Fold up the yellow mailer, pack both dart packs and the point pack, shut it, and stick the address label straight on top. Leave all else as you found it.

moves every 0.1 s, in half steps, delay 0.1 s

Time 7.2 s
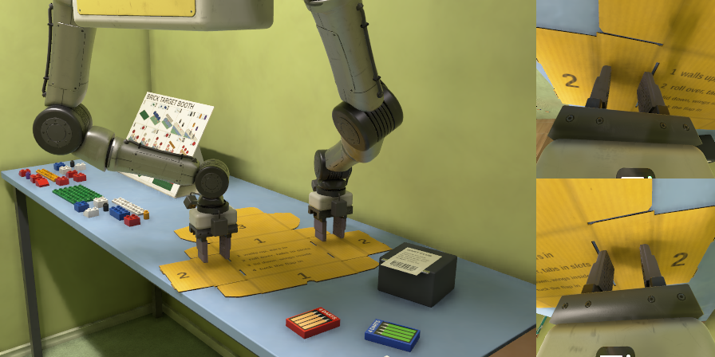C516 R537634596500600500590500543040e545546526 L469634564500600500590500543040e393558561

R500518500 L500518500
R499510502 L499512502
R501510498500502500500 L498508504
R503510493500510500500 L492508516500508500500
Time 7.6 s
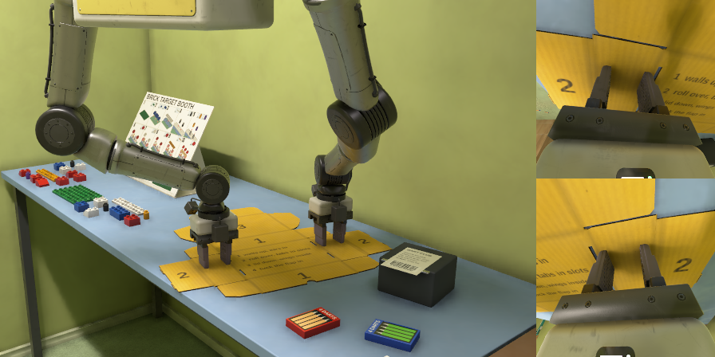C516 R537637596500600500590500543040e542546528 L470637564500600500590500543040e395559560

R508510484500520500500 L487508532500518500500
R506510472500528500500 L480510543500526500500
R504510462500532500500 L476510546500530500500e484490554
R497512450498534499500 L470510550500534500500e481486560
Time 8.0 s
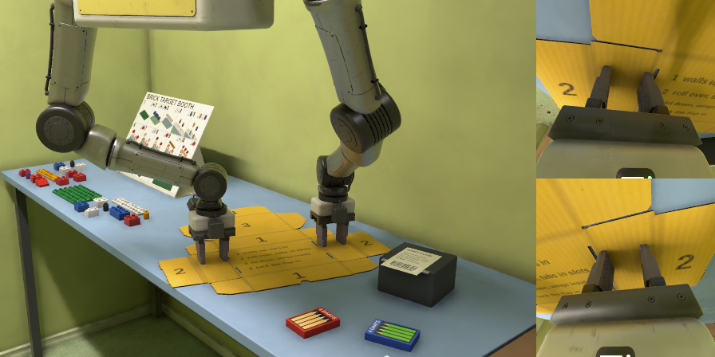C516 R539637592500600501596500526040e544548522 L467637571500600500596500527040e392557568

R489512444498538499500 L466510553500538500500e480482557
R478512434498540499500 L461510550500542500500e477480553
R467512425500542500500 L457510544500542500500e475478553
R456512415500542500500 L454510538500542500500
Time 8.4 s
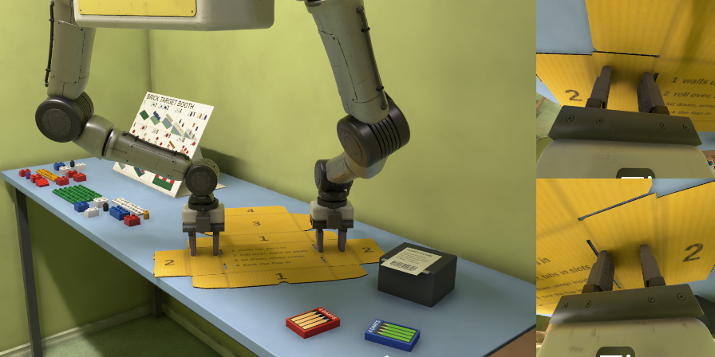C516 R535637581500600500600500498040e545553509 L461637581500600500600500498040e388553579

R445512410498542499500 L451510534500544500500
R434512410498542499500 L450510527500542500500
R429512412500540500500e469518419 L451510519500540500500
R425512414500536500500 L451510510500536500500
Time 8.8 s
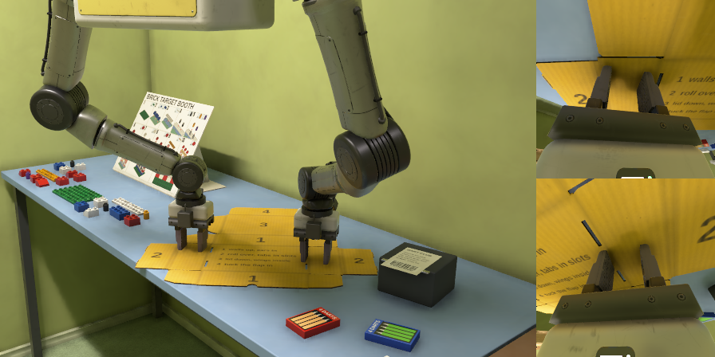C516 R525637566500600500596500471040e541557495 L454637586500600500596500472039e384550586

R425512419498532499500 L454510505500532500500
R428512427497528501500 L455510501500528500500
R439512436499522502500 L462510496500524500500
R460512457500514500500 L473510496500516500500
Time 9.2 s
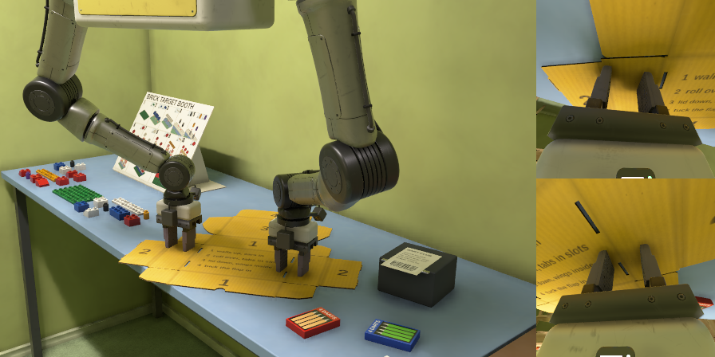C516 R511637552500600500587500451040e534559481 L447637588500600500588500452039e379545590

R480512477 L482510496
hold
hold
R483512483498506499500 L485510500500504500500
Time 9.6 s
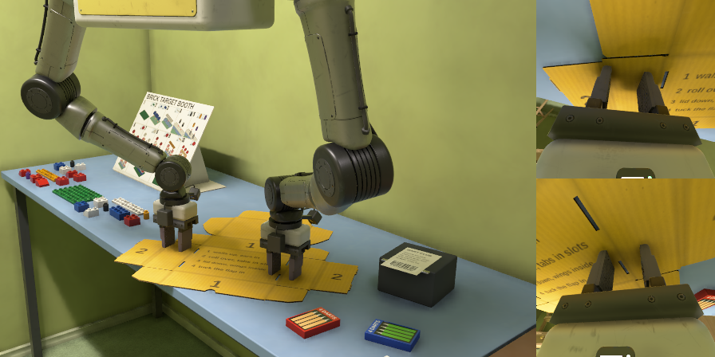C516 R508637549500600501585500448040e531559477 L445637588500600500585500448039e377544591

R473512478498510499500 L480510504500510500500
R464512474499510502500 L477510507500512500500
R466512478500510500500 L481510509500510500500
R477512483498508499500 L484510506500508500500
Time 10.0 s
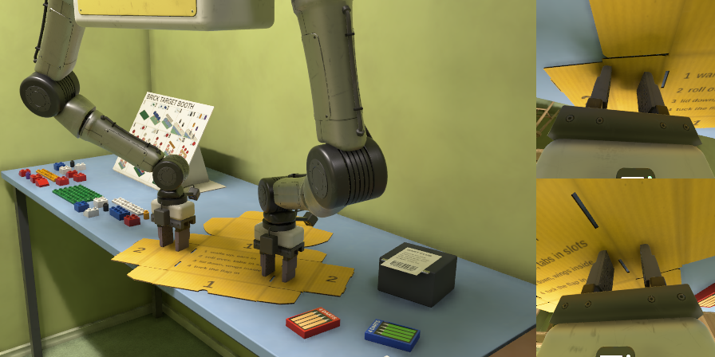C516 R505637547500600500582500443040e528560475 L443637588500600500582500443039e377543592

R485510489 L488508503
R491500491 L490500502
R496488494500500500490 L490488502
R514466513502496501500 L498470504499498497500
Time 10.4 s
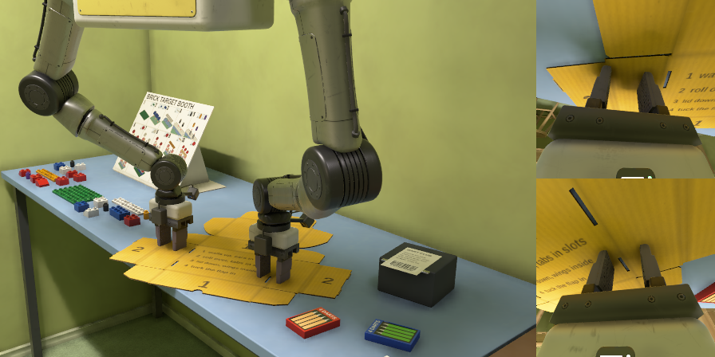C516 R502636545500600500580500441040e526560473 L441636589500600500581500441040e375542594

R537452535502490501500e537494515 L507460512499494497490
R554460554501486503500e547494535 L508466526499488497500
R563476563500484504500e548492549 L508476535497484496500
R572486569502482505500e549490556 L510482540497482496500
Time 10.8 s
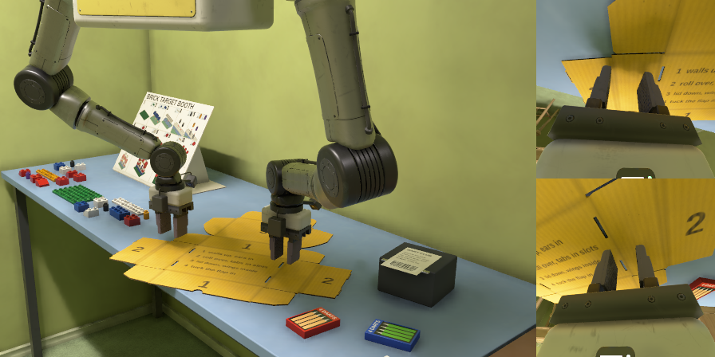C516 R512628555498600501586502448030e535559479 L443628594502600499585498447037e373539596

R574490572503480504500 L513484544498480495500
R574490572503480504500 L514486546496476494500
R567490569502482505500 L512490545495478496500
R542494542503488504500 L507494528499486497500
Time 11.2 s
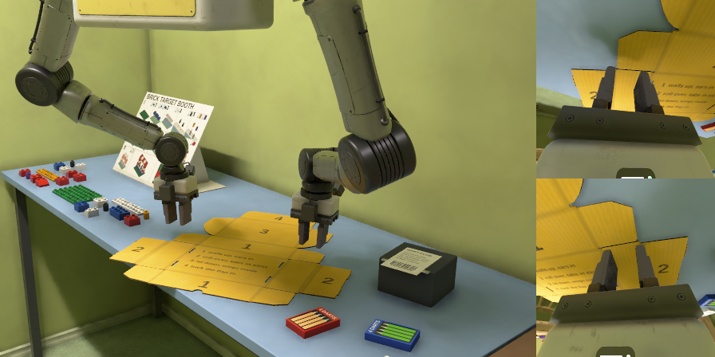C516 R528625570494600502592506461030e545556492 L446625604506600497592493462030e373537599

R514498513 L503498508
Le501496507
hold
R501500503
